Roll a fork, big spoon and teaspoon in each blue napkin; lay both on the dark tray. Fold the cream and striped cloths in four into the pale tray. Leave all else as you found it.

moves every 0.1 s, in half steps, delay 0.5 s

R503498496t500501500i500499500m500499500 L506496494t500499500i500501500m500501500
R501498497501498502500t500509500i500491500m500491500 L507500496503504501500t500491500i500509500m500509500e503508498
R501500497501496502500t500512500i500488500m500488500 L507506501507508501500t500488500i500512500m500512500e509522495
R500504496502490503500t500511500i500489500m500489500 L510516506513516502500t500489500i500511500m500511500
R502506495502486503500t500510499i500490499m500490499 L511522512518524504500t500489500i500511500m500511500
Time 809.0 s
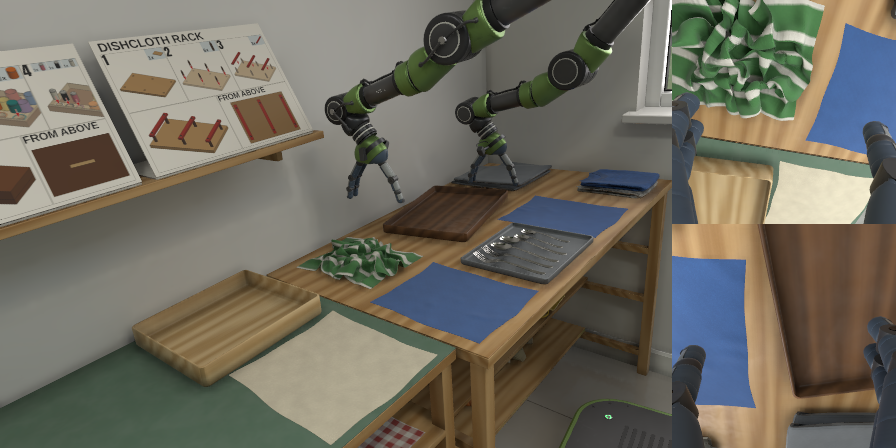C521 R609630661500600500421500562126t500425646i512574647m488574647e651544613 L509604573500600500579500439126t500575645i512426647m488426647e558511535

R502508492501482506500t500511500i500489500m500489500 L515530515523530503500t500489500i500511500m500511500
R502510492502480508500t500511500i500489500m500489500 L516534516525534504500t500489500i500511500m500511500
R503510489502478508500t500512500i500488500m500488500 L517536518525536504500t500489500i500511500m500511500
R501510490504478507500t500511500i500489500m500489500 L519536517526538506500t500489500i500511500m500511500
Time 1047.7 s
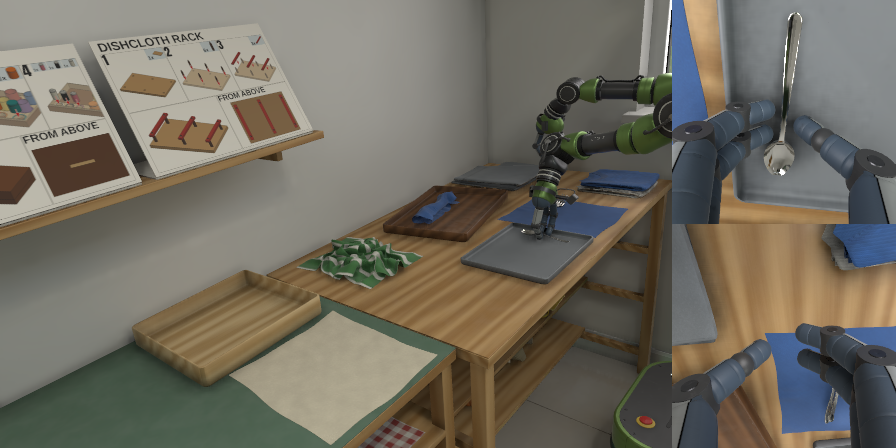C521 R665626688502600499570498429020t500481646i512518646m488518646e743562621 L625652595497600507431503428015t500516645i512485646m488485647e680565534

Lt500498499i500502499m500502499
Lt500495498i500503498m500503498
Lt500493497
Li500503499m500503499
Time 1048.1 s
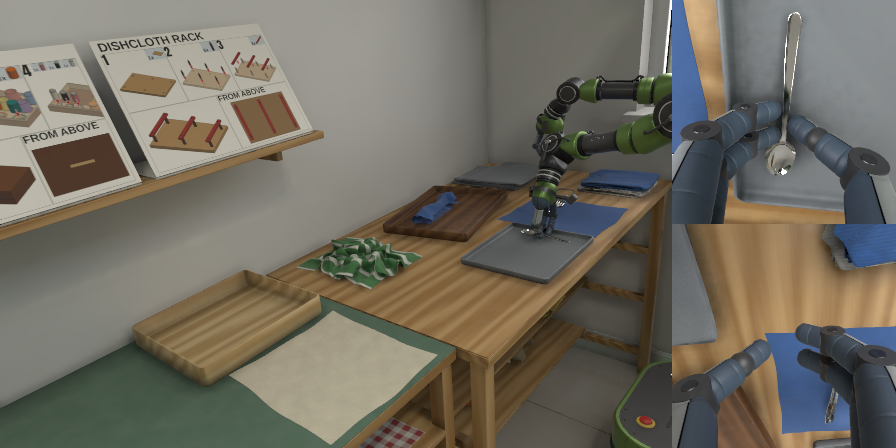C521 R665626688502600499570498429020t500481646i512518646m488518646e743562621 L625652595497600507431503428004t500512645i512490646m488491647e680565534

Lt500495498
Li500504499m500504499
Lt500496499m500505498
hold
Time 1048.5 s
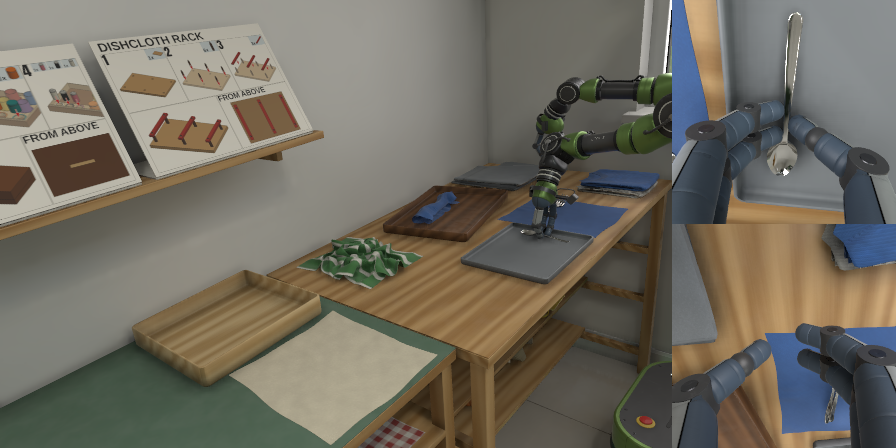C521 R665626688502600499570498429020t500481646i512518646m488518646e743562621 L625652595497600507431503428003t500512645i512491646m488492646e680565534

hold
hold
L502496499
L501494497
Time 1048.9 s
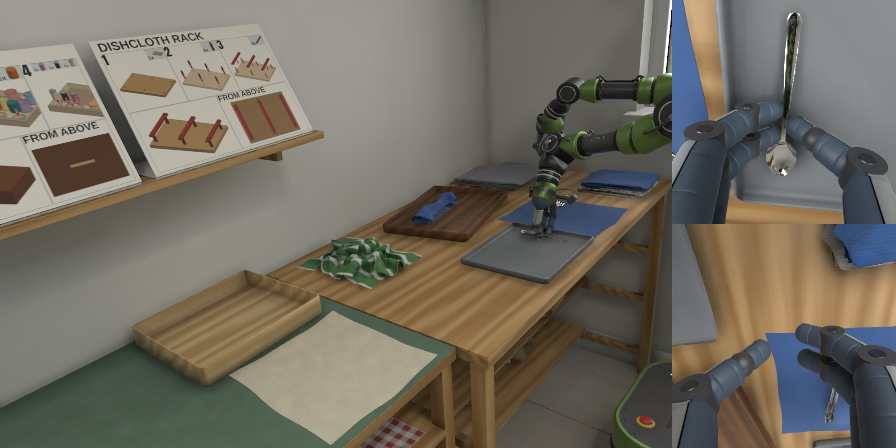C521 R665626688502600499570498429020t500481646i512518646m488518646e743562621 L625652595497600507431503428002t500510645i512491647m488492647e680565534

L501492497
L501490497
L502486499
L502482499
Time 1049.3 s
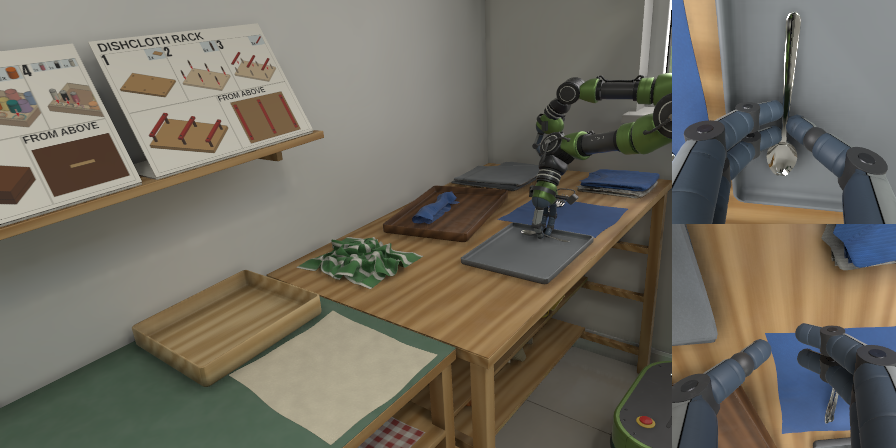C521 R665626688502600499570498429020t500481646i512518646m488518646e743562621 L625652595497600507431503428002t500510645i512491647m488492647e680565534

L502478499
L500476500
L502474499
L502472499
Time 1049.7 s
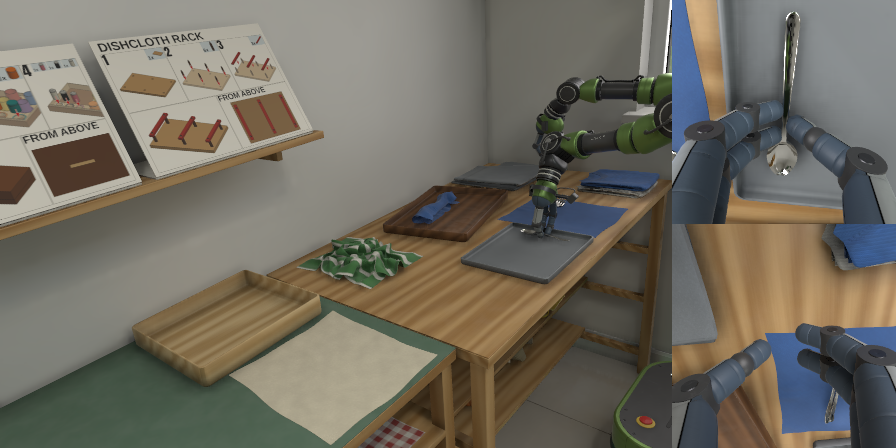C521 R665626688502600499570498429020t500481646i512518646m488518646e743562621 L625651595497600507431503428002t500510645i512491647m488492647e680565534

L501472497
hold
L501488497
hold
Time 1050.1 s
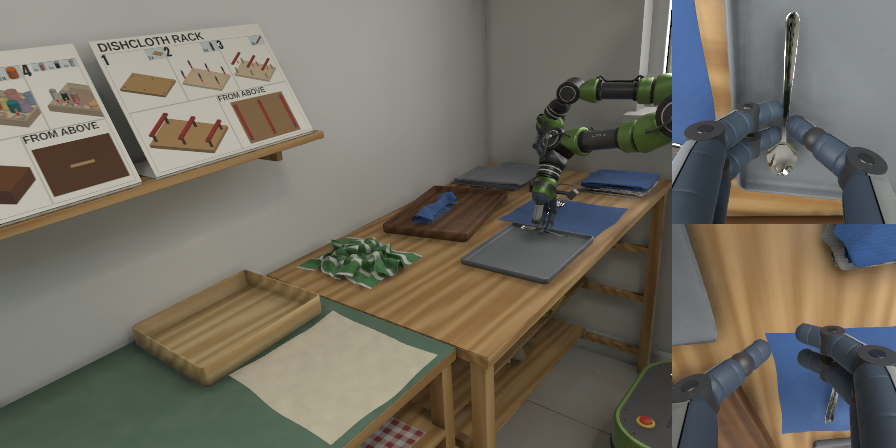C521 R665626688502600499570498429020t500481646i512518646m488518646e743562621 L625648595497600507431503428002t500510645i512491647m488492647e681565533

hold
hold
L506496506501506502500
L510492513501514502500
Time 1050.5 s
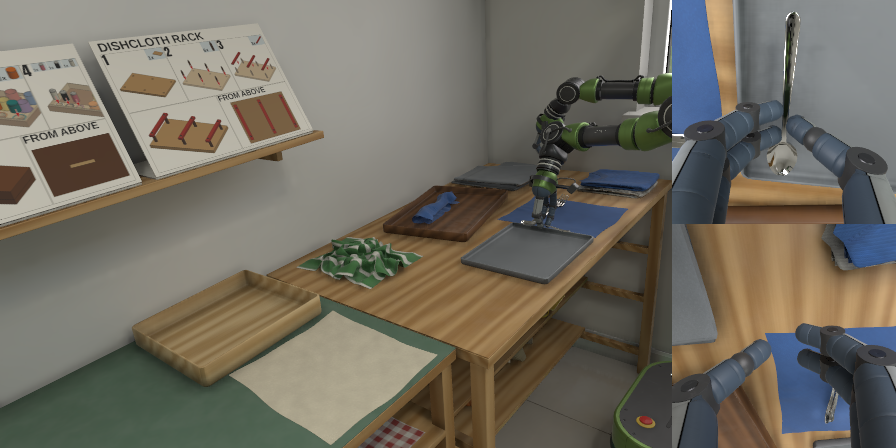C521 R665626688502600499570498429020t500481646i512518646m488518646e743562621 L625644595497600507431503428002t500510645i512491647m488492647e682565532

L515488523501524502500
L519484530500532500500
L522482536500538500500
L523480542501542502500
L524484544501542502500
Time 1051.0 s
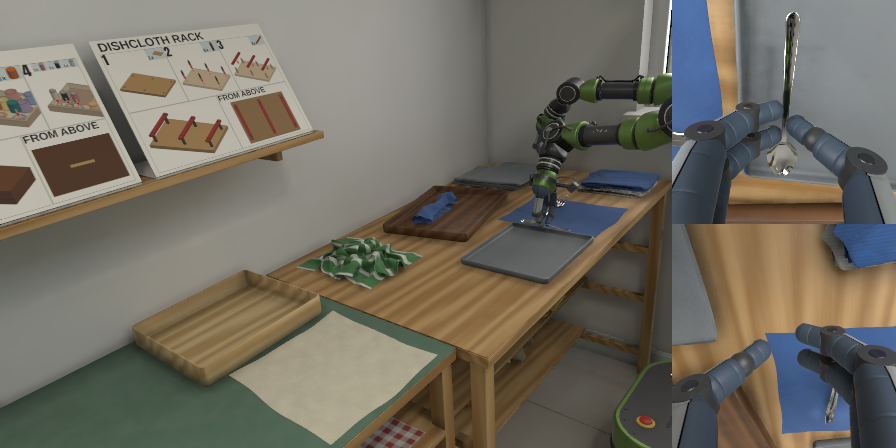C521 R665626688502600499570498429020t500481646i512518646m488518646e743562621 L625644595497600507431503428002t500510645i512491647m488492647e682565532

L525490545501544502500
L525494545501544502500
L525496545501544502500
L524496546500544500500
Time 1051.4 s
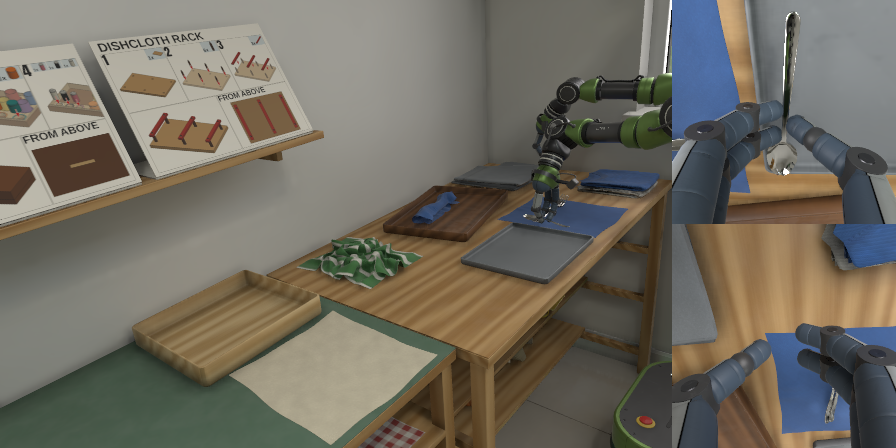C521 R665626688502600499570498429020t500481646i512518646m488518646e743562621 L628642599498600507420503439002t500510645i512491647m488492647e682565532

L524496546500544500500
L522496547500546500500
L523498545500546500500
L521498546503546501500
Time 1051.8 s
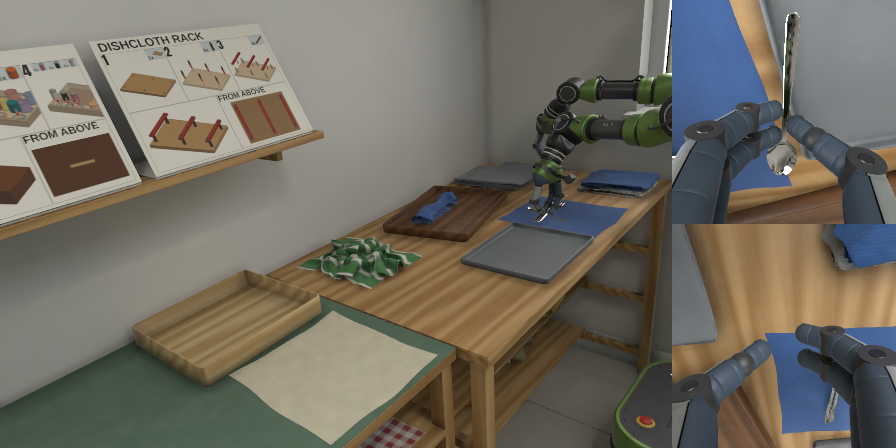C521 R665626688502600499570498429020t500481646i512518646m488518646e743562621 L631640607499600507408502460002t500510645i512491647m488492647e682565532

L522498547503544501500
L522496547503544501500
L523496549500544500500
L523498549500544500500
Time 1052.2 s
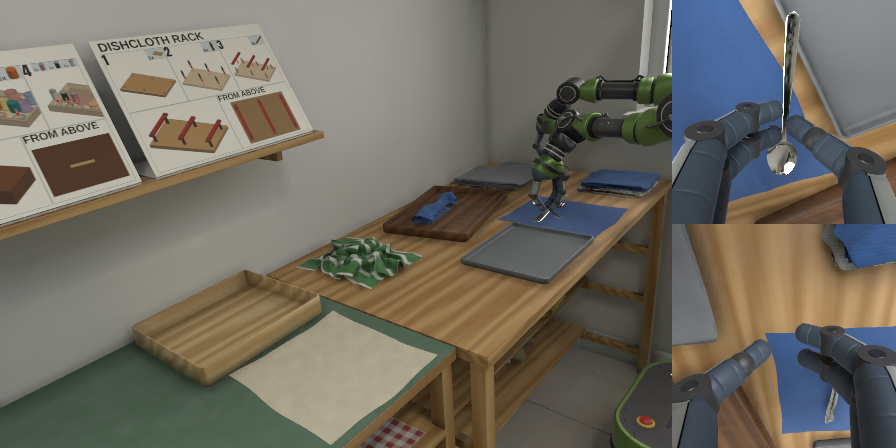C521 R665626688502600499570498429020t500481646i512518646m488518646e743562621 L635639614501600507401502484002t500510645i512491647m488492647e682565534

L523498549500544500500
L524498551500544500500
L524500551500546500500
L527502556500546500500
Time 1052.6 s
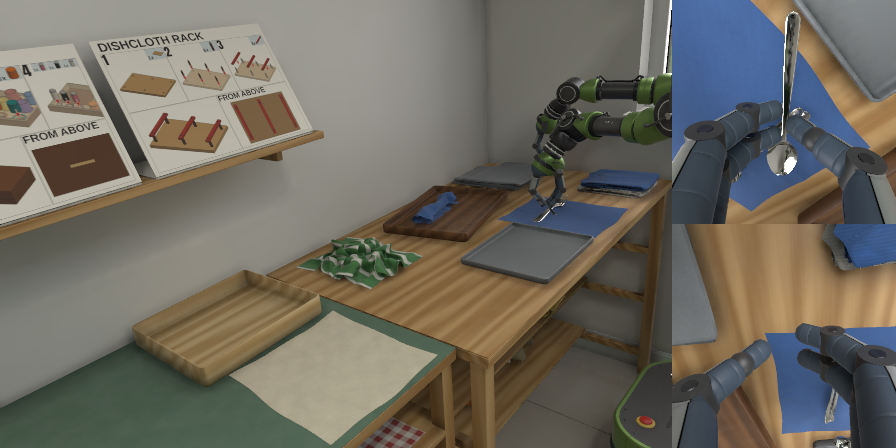C521 R665626688502600499570498429020t500481646i512518646m488518646e743562621 L638639622502600508400501509002t500510645i512491647m488492647e682565536

L529506560502546499500
L529510560501544497500
L528514558501544497500
L524520546499540498500
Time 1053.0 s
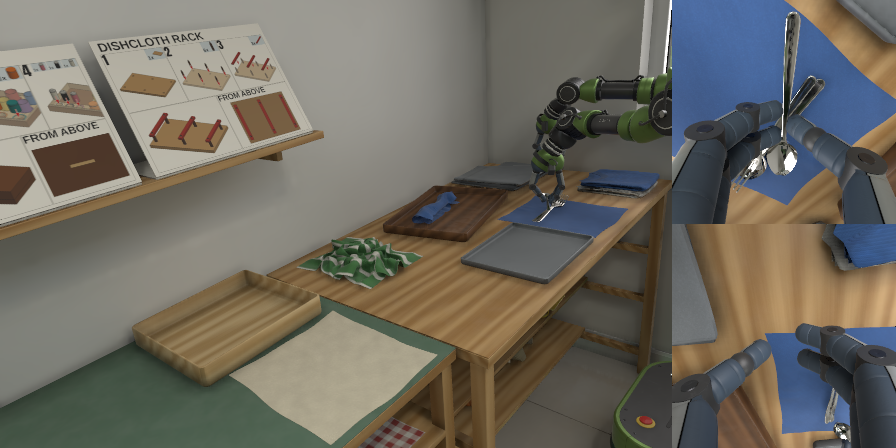C521 R665626689502600499570498429020t500481646i512518646m488518646e743562621 L642639630504600506406501533002t500510645i512491647m488492647e681564540

L520524537499536498500
L515532523499526498500
L511536512498518497500
L506528503
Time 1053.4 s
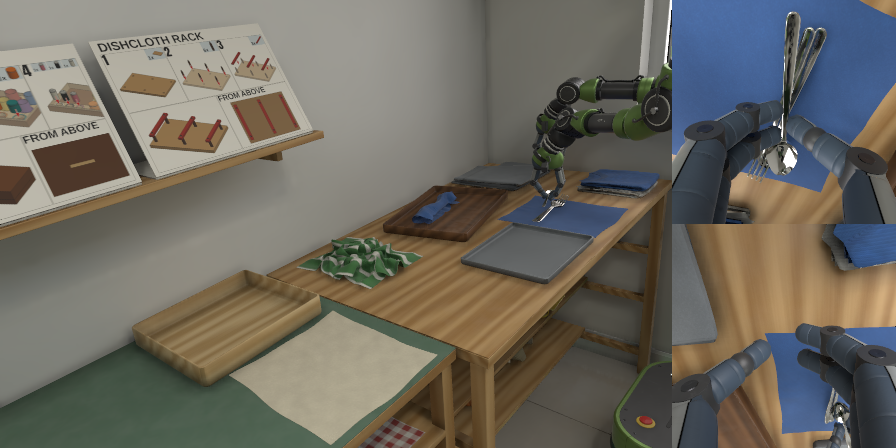C521 R665626688502600499570498429020t500481646i512518646m488518646e743562621 L646640640505600505417502556002t500510645i512491647m488492647e679563546

hold
hold
hold
hold
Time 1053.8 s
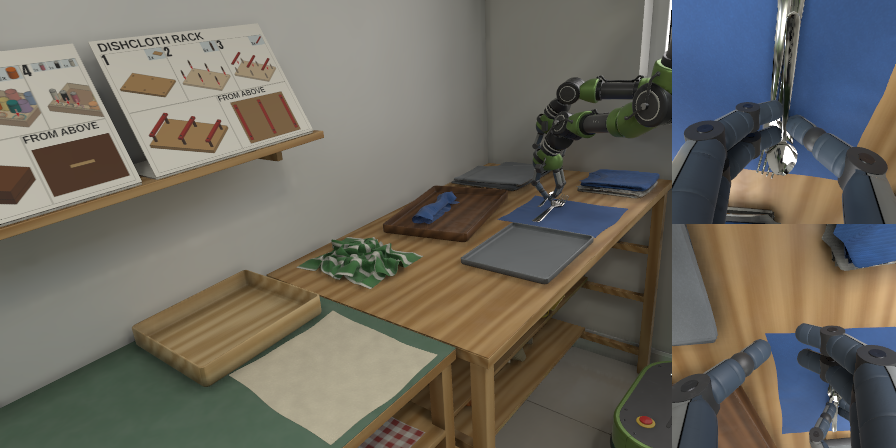C521 R665626689502600499570498429020t500481646i512518646m488518646e743562621 L649644647507600502430503572002t500510645i512491647m488492647e678562553

L502500499t500498499i500502499m500502499
L500502500t500501500i500501500m500501500
L500504500t500502500i500498500m500498500
Lt500503500i500497500m500497500
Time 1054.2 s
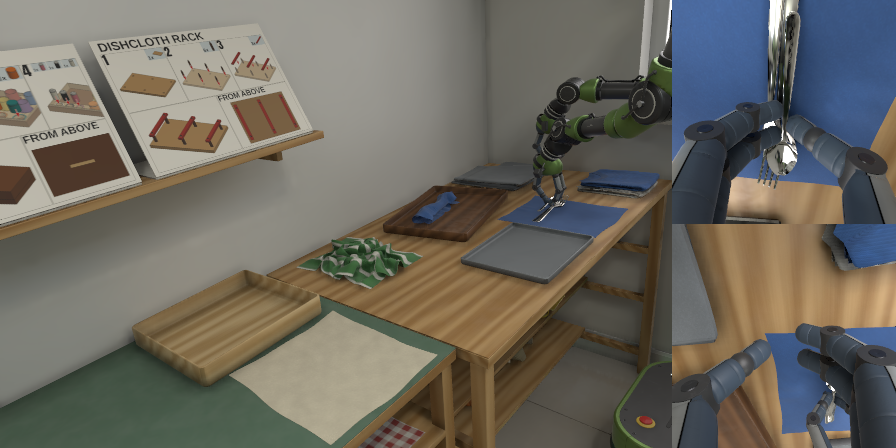C521 R665626688502600499570498429020t500481646i512518646m488518646e743562621 L650648647509600501434505575002t500510645i512491647m488492647e677561555

Lt500503500i500495500m500496500
Lt500506500i500493500m500491500
Li500494500
hold
hold
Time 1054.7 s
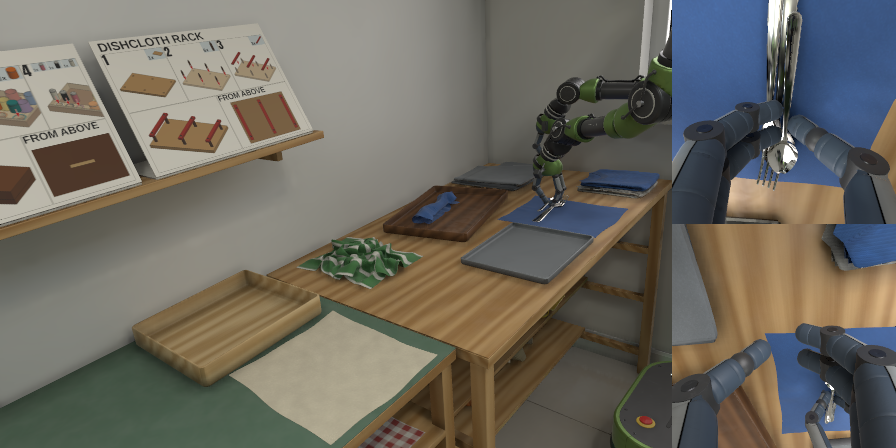C521 R665626689502600499570498429020t500481646i512518646m488518646e743562621 L650648648509600501433505574005t500512645i512490647m488491647e677561555

Lt500501500
R497500495 L501490497
R490500490498500501500 L498476497498498501500
R479500482 L493458495499498503500
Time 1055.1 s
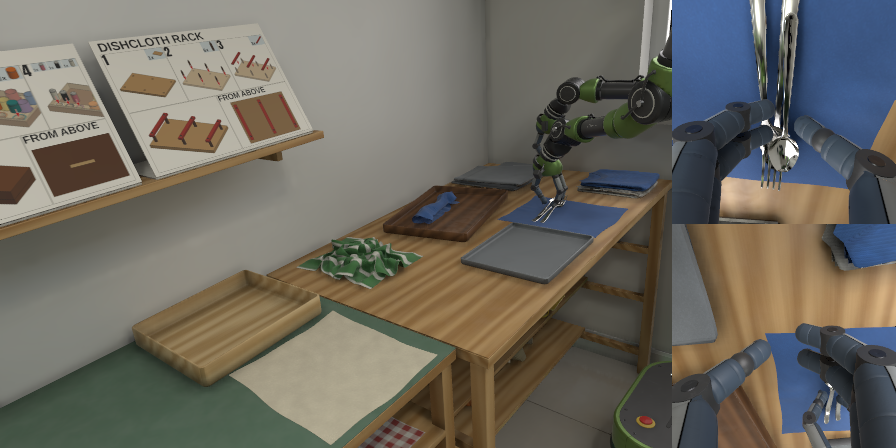C521 R665626689502600499570498429020t500481646i512518646m488518646e743562621 L650649648509600501433505574018t500518645i512483647m488483647e677561556

R469498474 L484442495497496504500
R463498466 L472434495498496505500
R456498458 L459430496
R452498456 L444434494497498506500
R450498452 L429436496
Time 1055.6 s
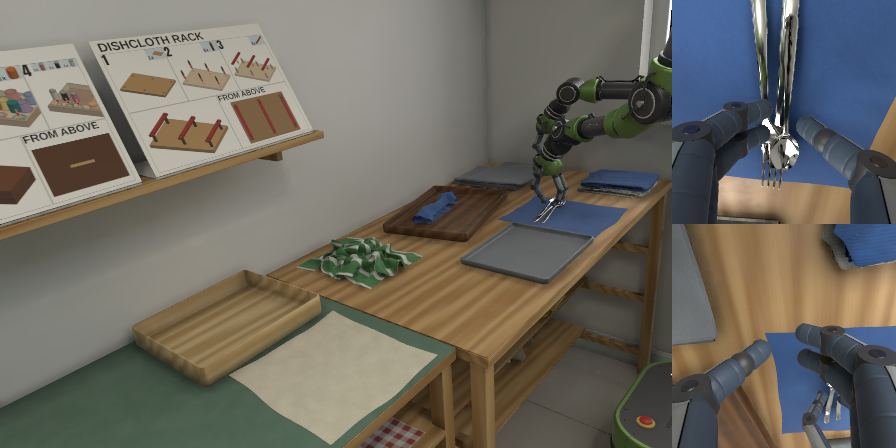C521 R665626688502600499570498429020t500481646i512518646m488518646e743562621 L650648647509600501433505574020t500519645i512482647m488482647e677561555

R453498453 L417444498497498506500
R456500454 L408454499497496504500
R460498458 L410466500497496504500
R469498465 L419476499
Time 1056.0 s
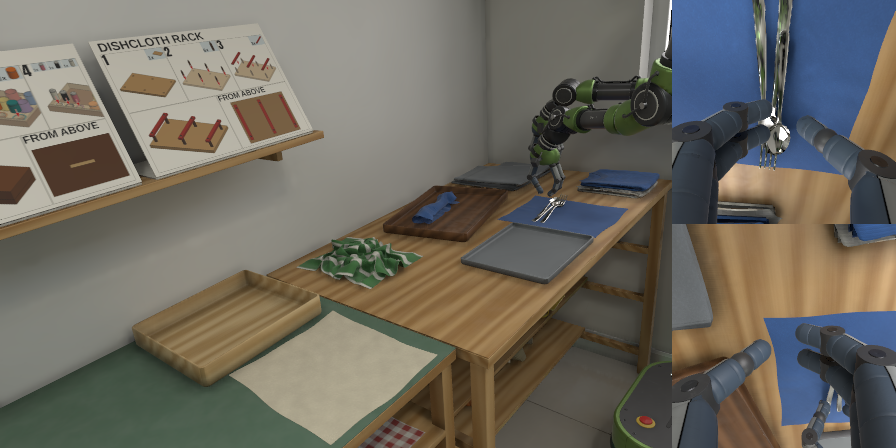C521 R659626684502600498570497429020t500481646i512518646m488518646e740561621 L646638647506600500432504573020t500519645i512482647m488482647e677562553

R479498475 L442486498499498503500
R489498484 L465490499
hold
hold
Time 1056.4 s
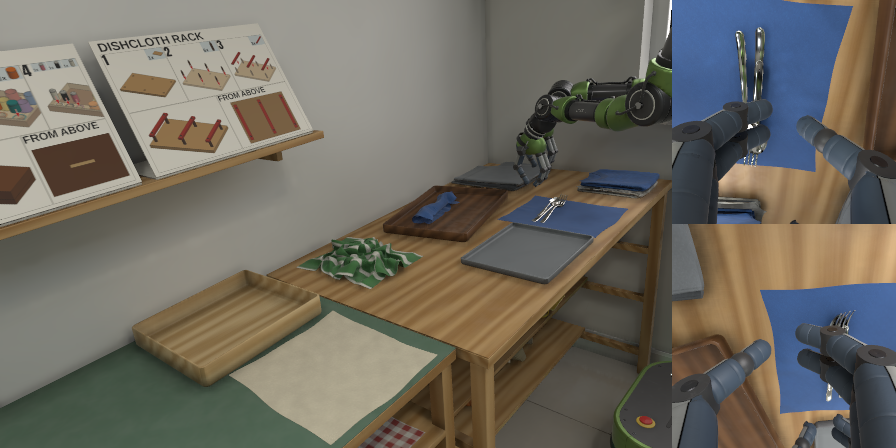C521 R652626676502600498570497429020t500481646i512518646m488518646e737560620 L634629647504600499431503572020t500519645i512482647m488482647e674561554

hold
R502500499 L502500499
R502508499e498508501 L502508499e497508504
R502522499e498524501 L502524499e499522503
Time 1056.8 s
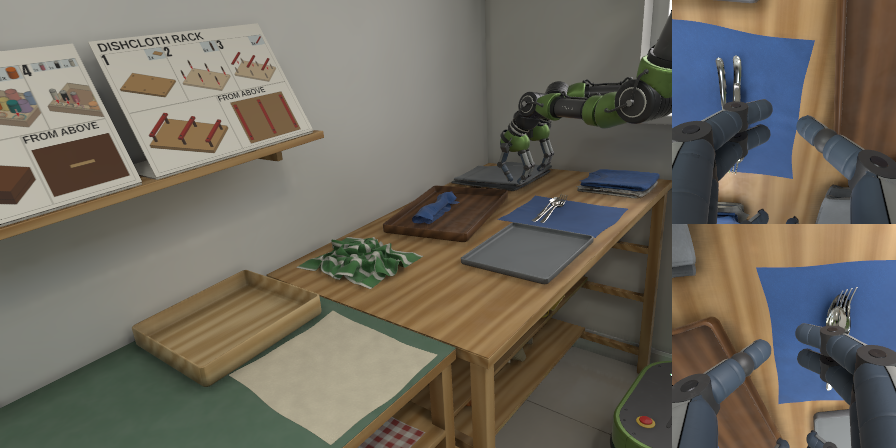C521 R647626672502600498570497429020t500481646i512518646m488518646e735560620 L622626647503600498430503571020t500519645i512482647m488482647e670559557

R502542499e498540501 L502542499e499540503
R502558499e497550502 L502558499e497550504
R502566499e497554502 L502564499e497554504
R502564499e497554502 L502564499e497554504
R502558499e497554502 L501558497e497554504
